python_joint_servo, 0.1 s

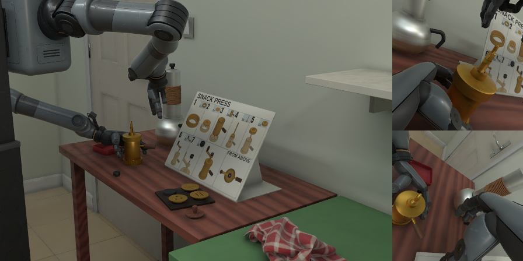R joints 40 88 -77 137 34 -37 30, 436 -193 192, 8 -18 -98, 63 77 -9, 77, tips 17 0 124, 28 93 125, 6 94 125, -13 40 66. L joints 3 24 -59 94 44 -7 42, 382 -109 42, -18 -86 -47, -98 21 0, 90, tips 17 7 123, 28 -100 125, 6 -100 125, -13 -40 67. Torso joints 778. Base. Camera -843 -1441 616, 74 62 -27, 64 -77 0
right.servo_j([0.699, 1.530, -1.340, 2.393, 0.590, -0.645, 0.520])
right.gripper.move(0.077)
right.move_thumb(0.017, 0.000, 0.124)
right.move_index(0.028, 0.093, 0.125)
right.move_middle(0.006, 0.094, 0.125)
right.move_ring(-0.013, 0.040, 0.066)
left.servo_j([0.045, 0.426, -1.033, 1.635, 0.774, -0.123, 0.726])
left.gripper.move(0.090)
left.move_thumb(0.017, 0.007, 0.123)
left.move_index(0.028, -0.100, 0.125)
left.move_middle(0.006, -0.100, 0.125)
left.move_ring(-0.013, -0.040, 0.067)
torso.move(0.778)
base.move(0.000, 0.000, 0.000)

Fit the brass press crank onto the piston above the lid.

right.servo_j([0.702, 1.522, -1.339, 2.391, 0.590, -0.653, 0.522])
right.move_thumb(0.016, -0.001, 0.124)
right.move_index(0.028, 0.094, 0.125)
right.move_ring(-0.013, 0.041, 0.066)
left.servo_j([0.022, 0.429, -1.036, 1.654, 0.759, -0.126, 0.720])
left.move_index(0.029, -0.100, 0.125)
left.move_middle(0.006, -0.101, 0.125)
base.move(0.009, 0.000, 0.009)
